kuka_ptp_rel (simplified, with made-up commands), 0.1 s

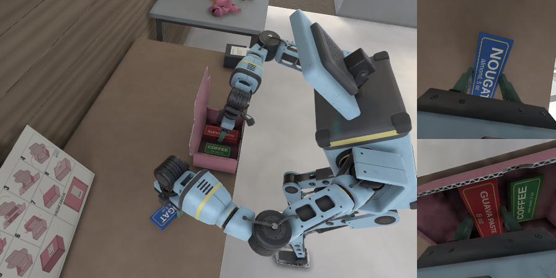R joints 131 18 -101 101 -97 78 -97, 523 -33 816, 20 1 -98, 0 100 1, 59. L joints 122 44 -84 71 -93 95 -94, 627 356 846, -1 1 -100, -86 50 1, 57. Torso joints 301. Base. Camera 478 802 1762, 8 -64 -77, -98 -19 6

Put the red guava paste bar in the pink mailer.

R: PTP_REL {A1 -0.46, A2 -0.15, A3 -0.32, A4 -0.22, A5 -0.44, A6 -0.33, A7 0.06}
R: GRIP(75.3)
L: PTP_REL {A1 -0.01, A2 -0.04, A3 -0.01, A4 -0.08, A5 0.00, A6 -0.01, A7 -0.04}
L: GRIP(55.5)
